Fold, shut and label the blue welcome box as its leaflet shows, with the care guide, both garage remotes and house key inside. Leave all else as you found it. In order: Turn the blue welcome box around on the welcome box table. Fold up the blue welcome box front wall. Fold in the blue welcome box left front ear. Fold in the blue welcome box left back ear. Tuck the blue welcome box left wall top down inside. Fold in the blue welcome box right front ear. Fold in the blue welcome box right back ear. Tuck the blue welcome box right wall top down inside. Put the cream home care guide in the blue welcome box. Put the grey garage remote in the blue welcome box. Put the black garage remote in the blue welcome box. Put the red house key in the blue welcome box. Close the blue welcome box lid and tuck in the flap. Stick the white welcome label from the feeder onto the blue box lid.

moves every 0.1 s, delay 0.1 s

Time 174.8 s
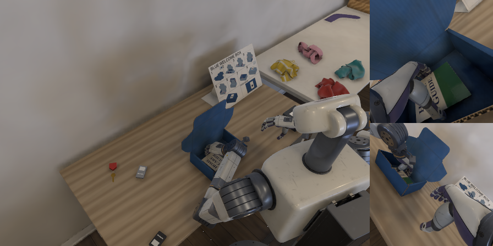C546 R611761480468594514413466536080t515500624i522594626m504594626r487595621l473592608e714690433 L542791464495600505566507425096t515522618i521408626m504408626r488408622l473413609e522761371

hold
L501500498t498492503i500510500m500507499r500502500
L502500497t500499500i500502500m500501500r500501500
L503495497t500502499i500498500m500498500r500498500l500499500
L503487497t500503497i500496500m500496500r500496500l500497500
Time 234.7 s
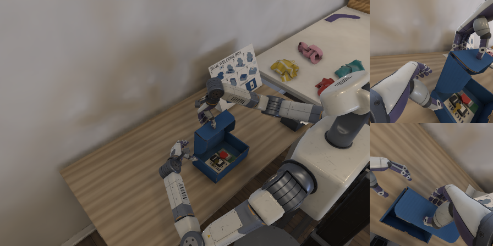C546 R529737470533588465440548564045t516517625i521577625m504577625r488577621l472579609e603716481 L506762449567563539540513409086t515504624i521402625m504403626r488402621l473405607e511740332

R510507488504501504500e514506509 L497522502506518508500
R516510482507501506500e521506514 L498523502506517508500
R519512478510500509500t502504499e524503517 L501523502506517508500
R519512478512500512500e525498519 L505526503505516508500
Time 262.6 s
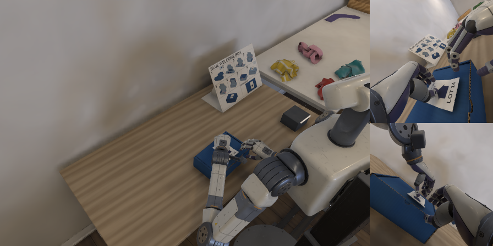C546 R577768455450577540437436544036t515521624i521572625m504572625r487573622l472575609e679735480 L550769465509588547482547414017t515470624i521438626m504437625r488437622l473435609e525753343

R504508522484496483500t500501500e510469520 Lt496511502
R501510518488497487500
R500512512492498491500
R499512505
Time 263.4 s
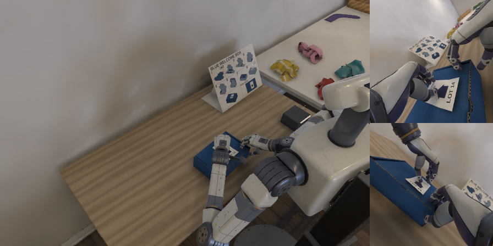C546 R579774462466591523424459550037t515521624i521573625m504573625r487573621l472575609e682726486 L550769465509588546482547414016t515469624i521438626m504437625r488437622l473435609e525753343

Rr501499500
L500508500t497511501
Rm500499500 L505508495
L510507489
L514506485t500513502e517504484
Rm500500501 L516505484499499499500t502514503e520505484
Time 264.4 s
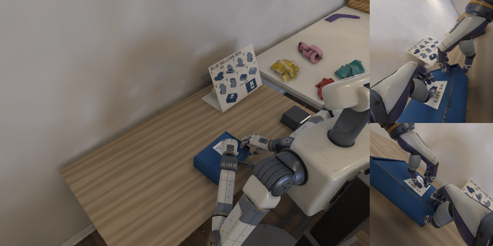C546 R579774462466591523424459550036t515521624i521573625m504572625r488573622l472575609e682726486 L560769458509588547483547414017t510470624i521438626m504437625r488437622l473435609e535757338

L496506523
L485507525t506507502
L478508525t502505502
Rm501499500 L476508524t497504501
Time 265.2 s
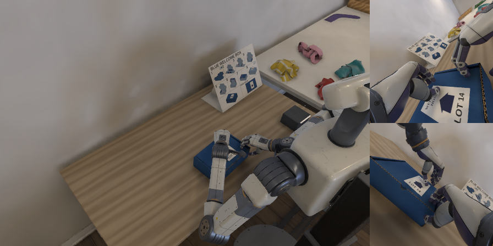C546 R579774462465591523424459550036t515521624i521573625m505573626r487573622l472575609e682726486 L548769474510588546483547413016t522469624i521438626m504437625r488437622l473435609e524755351

L481506479t489508501
L488505476
Rr500499500 L502505475t493510502
Rr500500501 L513505476t496511502
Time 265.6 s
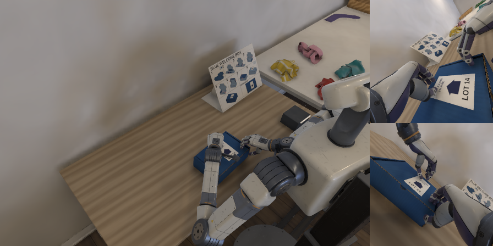C546 R579774462465591523424459550036t515521624i521573625m504572625r487572621l472575609e682726486 L542769466509588546483547413013t513466623i521438626m504437625r488437622l473435609e520750341

L520505477
Rm499500501 L521505477t502512502
L521505477t504512502
L520505479t505512502e521502478
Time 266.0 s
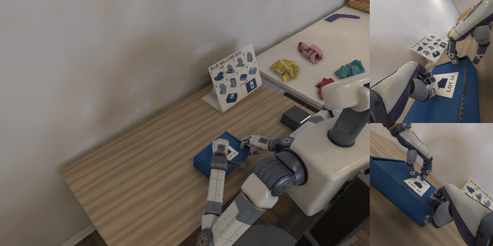C546 R579774462465591523424459550036t515521624i521573625m504572625r487572622l472575609e682726486 L550770456508588547483547414014t509467623i521438626m504437625r488437622l473435609e527750332

Rr501501500 L513505486t506511502
Lt506511503
L501505499t506511503
L501505500t507511503
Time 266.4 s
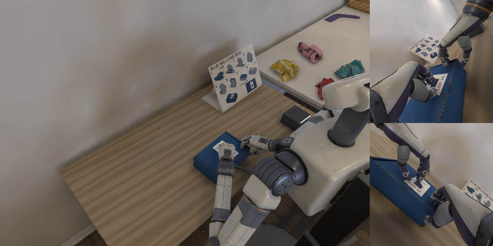C546 R579774462465591523424459550036t515521624i521573625m504572625r488573622l472575609e682726486 L554770452508588547483547414016t512468624i521438626m504437625r488437622l473435609e530750329

Rm500501500 Lt507511502
R500500501500500500500 Lt507511502
Rr499499500 Lt507511502
Lt507511502
hold
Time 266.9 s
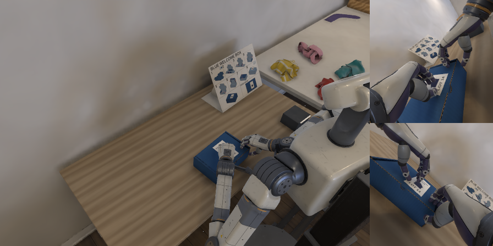C546 R579774462465591523424459550036t515521624i521573625m504573625r488573622l472575609e682726486 L554769452508588546483547414016t514469624i521438626m504437625r488437622l473435609e530750329

hold
Rt500493500i500507500m500507500r500507500l500507500 L501496499t506518501i500492500m500493501r500492500l500493500
L500486498t506533499i500482500m500483501r500481500l499484500
R500499500t500494500l500506500 L493478495t504543495i500476500m500477501r500474500l498476500
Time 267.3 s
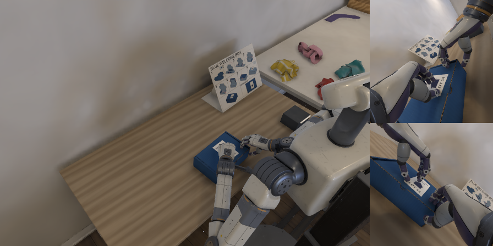C546 R579774462466591523424459550046t515516625i521578625m504578625r487578622l472580609e682726486 L554767451509589546483546413040t521485626i521430626m504430626r488429622l472428609e529750329

R500496500 L484476489t497520498i500478500r500480500l500482499
R501486500 L472480482t496501499m500486499r500488500l502491499
R504476502500500499500 L464484478t496490501l502496498
R511474513e515478509 L460486476t499493501
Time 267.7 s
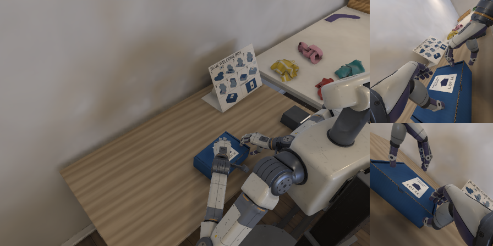C546 R579769462466591523424459550050t515514625i521579625m504580625r487580622l472582609e683724487 L543758445509588546483547413077t518501624i521409626m504410625r487409622l473411609e518737322

R518478526e529470508 L460487476t497497501
R523483535r500501500e539467504 L460487476e472431475
R525487537e541469499 L462487478t498499500e482438480
R523489535e538472496 L464489479e493453482
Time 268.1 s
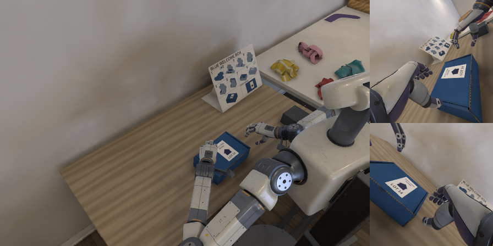C546 R588761475466591523423459550051t515514624i521579625m504580625r487580622l472582609e697711489 L527752435509588546483547413075t515498625i521409626m504408625r487408622l474410609e506710311

R520490531e533476494 L466490481e509481481
R515492524e524482494 L472492484e519506482
R508496513e513490497 L485495491e514510489
R502499504 L496499497
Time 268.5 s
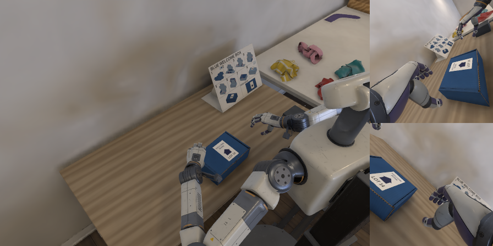C546 R595757485466591523423459550051t515514624i521579625m504580625r487580622l472582609e707703487 L516749428509588546483547413074t515498624i521409626m504408625r487408622l474410609e511707305

R500501501
hold
hold
hold
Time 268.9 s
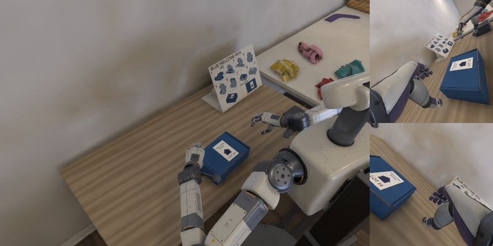C546 R595758485466591523423459550051t515514624i521579625m504580625r487580622l472582609e707703487 L516749429509588546483547413074t515498624i521409626m504408625r487408622l474410609e511707305

hold
R500500499 L501500500
hold
hold
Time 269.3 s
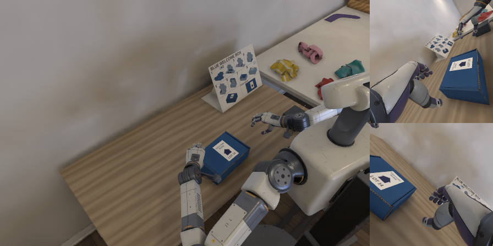C546 R595758485466591523423459550051t515514624i521579625m504580625r487580622l472582609e707704487 L516749428509588546483547413074t515498624i521409626m504408625r487408622l474410609e511707305

hold
hold
hold
hold
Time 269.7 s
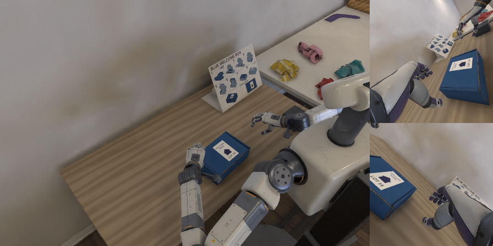C546 R595758485466591523423459550051t515514624i521579625m504580625r487580622l472582609e707704487 L516749428509588546483547413074t515498624i521409626m504408625r487408622l474410609e511707305

hold
hold
hold
hold
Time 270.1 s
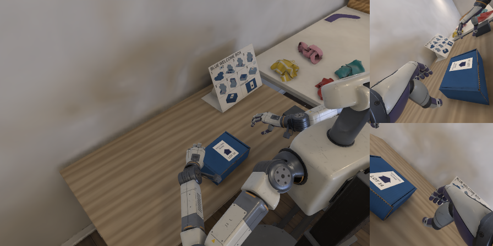C546 R595758485466591523423459550051t515514624i521579625m504580625r487580622l472582609e707704487 L516749428509588546483547413074t515498624i521409626m504408625r487408622l474410609e511707305

done
